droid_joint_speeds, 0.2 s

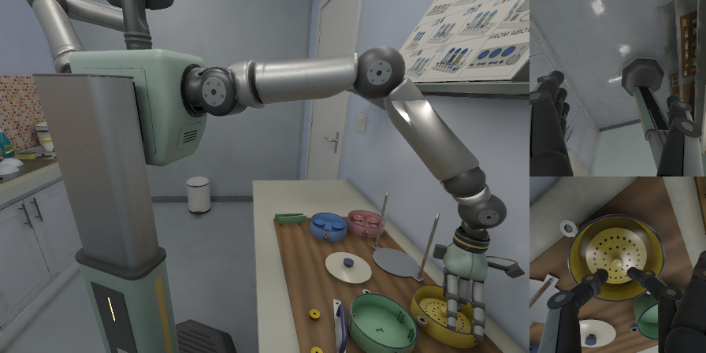R joints -2 103 -87 64 -5 38 -88, 65 -829 901, -5 0 -100, -100 8 5, 24, tips 0 -21 145, 23 99 133, 0 20 147, -23 102 130. L joints -8 140 22 113 -74 48 -136, 429 359 1304, 0 0 -100, 0 -100 0, 126, tips 0 76 145, 23 -74 147, 0 -74 147, -23 -74 147. Torso joints 837. Base. Camera -500 -547 1367, 88 31 -35, 34 -94 2

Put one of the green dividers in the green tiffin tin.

[0.00, 0.19, 0.03, 0.21, -0.03, -0.02, 0.02, 0.74, 0.000, -0.028, 0.001, 0.000, 0.008, -0.011, 0.000, 0.031, 0.000, 0.000, 0.000, 0.000, 0.00, 0.00, 0.00, 0.00, 0.00, 0.00, -0.01, 0.00, 0.000, 0.000, 0.000, 0.000, 0.000, 0.000, 0.000, 0.000, 0.000, 0.000, 0.000, 0.000, 0.000, 0.000, 0.000, 0.00]
